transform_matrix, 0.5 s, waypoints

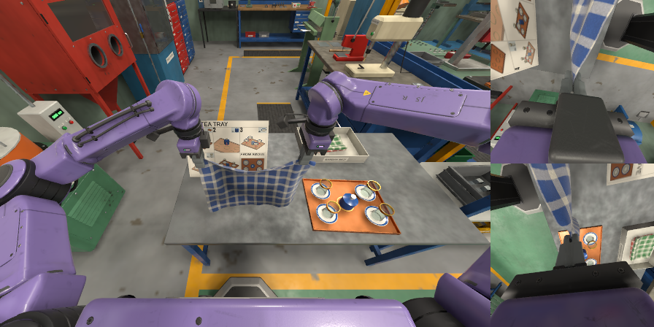R 465 -182 1160, 2 0 -100, 100 0 2, 3. L 462 143 1149, 1 -1 -100, -100 -1 -1, 6. Base. Head 0 50. Camera 128 0 1543, 64 0 -77, 0 -100 0
right matrix: -0.002 1.000 0.023 0.465 1.000 0.002 -0.002 -0.182 -0.002 0.023 -1.000 1.160; gripper: 0.003
left matrix: 0.007 -1.000 0.015 0.462 -1.000 -0.007 -0.009 0.143 0.009 -0.015 -1.000 1.149; gripper: 0.006
base: 0.000 0.000 0.000
head: 0.002 0.872

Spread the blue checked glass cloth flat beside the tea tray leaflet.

right matrix: -0.003 1.000 0.000 0.462 1.000 0.003 -0.002 -0.183 -0.002 0.000 -1.000 1.154; gripper: 0.005
left matrix: 0.003 -1.000 0.001 0.461 -1.000 -0.003 -0.004 0.145 0.004 -0.001 -1.000 1.155; gripper: 0.000
